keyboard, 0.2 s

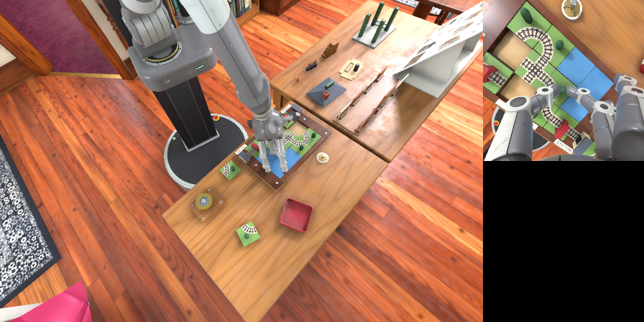R 67 709 413, 28 96 -10, -14 -7 -99, 9, tips 0 -18 175, 30 100 175, 0 14 177, -30 95 176. Base. Camera 753, -8 89 45, 100 9 0

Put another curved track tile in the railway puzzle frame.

> x9 thumb 0 -6 3 middle 0 12 6
